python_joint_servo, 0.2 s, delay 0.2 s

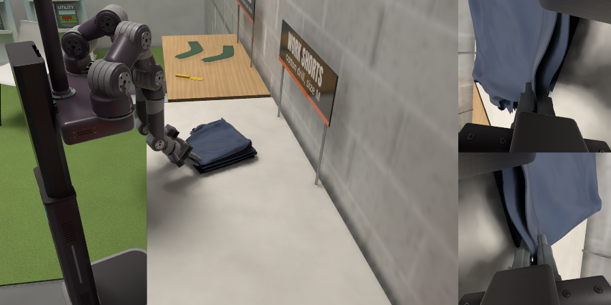R joints -35 56 89 39 -147 54 93, 403 -70 862, 76 0 -65, 65 0 76, 13. L joints -35 57 87 41 -146 54 93, 406 68 862, 76 1 -65, -65 0 -76, 8. Torso joints 918. Base. Camera -233 -1406 1857, 43 72 -54, 87 -50 2
right.servo_j([-0.606, 0.982, 1.547, 0.689, -2.571, 0.934, 1.631])
right.gripper.move(0.013)
left.servo_j([-0.616, 0.996, 1.510, 0.714, -2.551, 0.935, 1.620])
left.gripper.move(0.008)
torso.move(0.918)
base.move(0.000, 0.000, 0.000)

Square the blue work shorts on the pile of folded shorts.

right.servo_j([-0.610, 0.968, 1.553, 0.698, -2.567, 0.934, 1.632])
right.gripper.move(0.007)
left.servo_j([-0.621, 0.983, 1.516, 0.722, -2.547, 0.936, 1.622])
left.gripper.move(0.005)
